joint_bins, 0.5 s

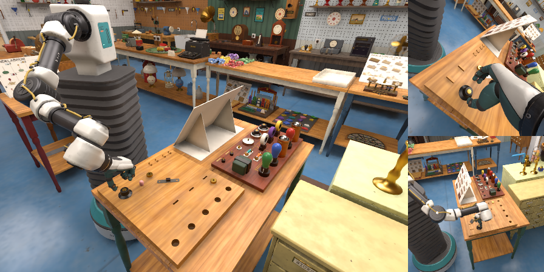R joints 7 55 66 91 -85 -94, 338 -519 62, 0 0 -100, 33 94 0, 47, tips 15 16 124, 24 78 125, 6 78 125, -10 40 66, -21 39 59. Torso joints 445. Base. Camera 713 -1027 597, -13 85 -51, 99 16 1

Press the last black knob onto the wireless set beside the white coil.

144 111 97 110 127 106 126 128 128 128 128 128 128 128 128 128 128 128 128 128 128 128 128 128 128 128
